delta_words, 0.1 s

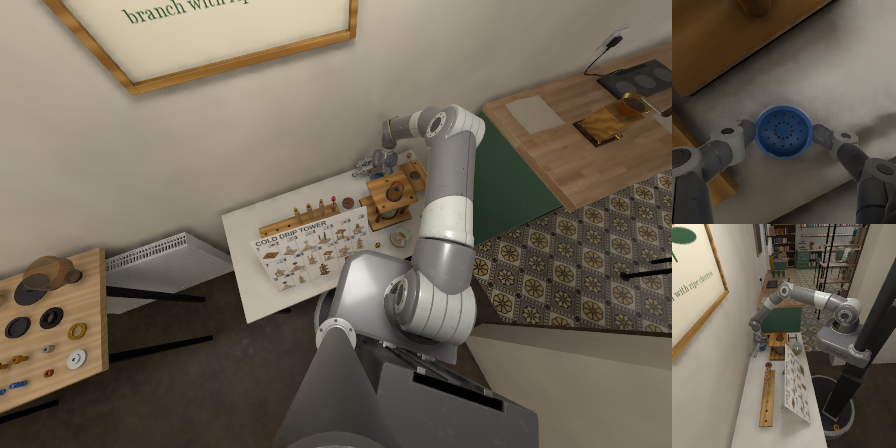R 217 969 631, -3 99 -13, -97 0 25, 53, tips 0 -40 176, 30 122 159, 0 36 178, -30 122 159. Base. Head 17 69. Camera 995, 0 93 36, 100 0 0

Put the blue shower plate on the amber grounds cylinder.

R right 0 close 16t500511497i500492506m500483495r500492506 B500500500 E499500
